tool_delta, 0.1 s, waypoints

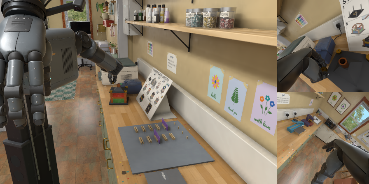R -161 129 334, -1 100 0, 19 1 -98, 96, tips 17 -13 122, 29 106 123, 6 107 125, -18 107 121. L -207 504 1734, 6 100 3, -52 6 -85, 14, tips 15 -29 123, 24 -58 124, 6 -61 125, -14 -42 56. Base. Camera 660, 0 32 95, 100 0 0

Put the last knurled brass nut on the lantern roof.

R501501501500500500500t500500500 L479499513495496493486t503476492i499510496m500513494r500500500 B500500499
